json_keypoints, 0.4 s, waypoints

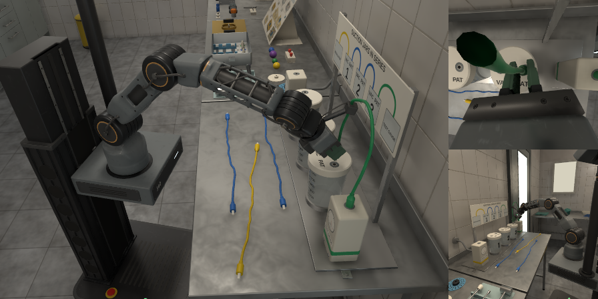R 716 -65 220, 60 28 -75, 42 -91 0, 16. Base. Camera 641 -838 795, -22 76 -61, 97 24 -5
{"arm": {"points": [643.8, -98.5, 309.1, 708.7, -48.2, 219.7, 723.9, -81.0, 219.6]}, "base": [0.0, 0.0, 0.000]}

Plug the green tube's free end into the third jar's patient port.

{"arm": {"points": [643.4, -98.8, 291.7, 711.6, -55.7, 202.2, 720.2, -74.1, 202.2]}, "base": [-0.1, 0.0, 0.000]}
